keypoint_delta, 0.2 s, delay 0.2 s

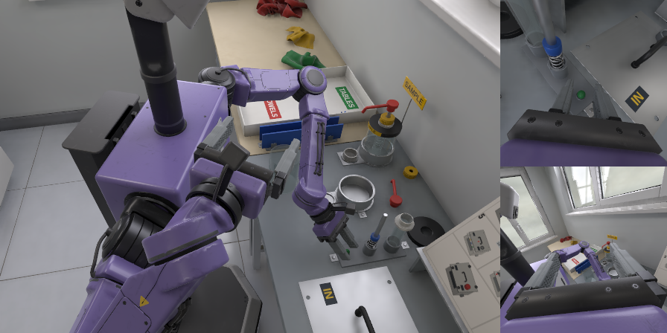R 13 364 387, 40 7 92, 91 7 -40, 94. L 278 922 521, 57 69 -44, -60 0 -80, 38. Base. Camera 962, 0 74 67, 100 0 0

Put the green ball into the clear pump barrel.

R500500500 L500503500508500509493500490 B500500500
